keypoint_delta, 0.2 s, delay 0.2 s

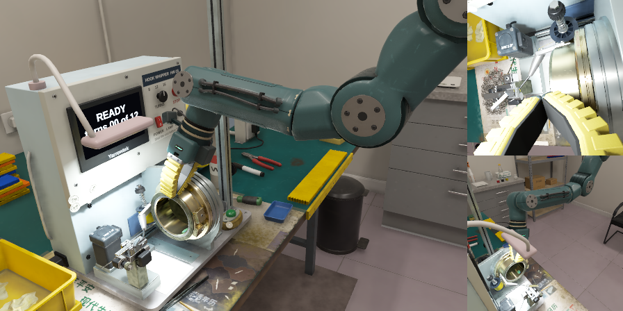R -143 370 659, -44 90 -6, 41 26 87, 0. Camera 1336, -2 40 91, 100 4 0

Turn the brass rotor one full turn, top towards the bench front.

R542533470465479529464477530
